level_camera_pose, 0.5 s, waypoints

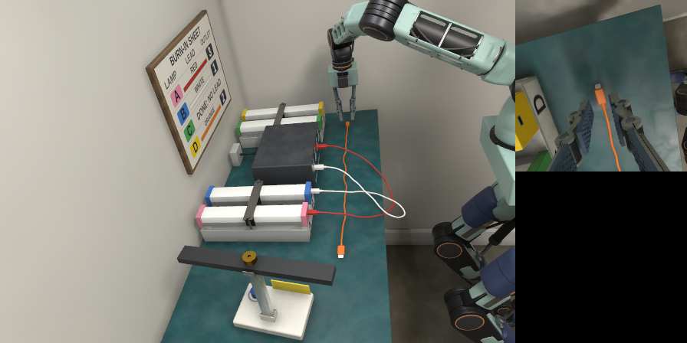R 166 736 1280, -1 100 0, 98 1 -19, 25. Base. Camera 1566, -12 58 81, 98 21 0
R541684570499600500598501481025 B500500500

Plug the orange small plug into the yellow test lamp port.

R541691570499600500598501481025
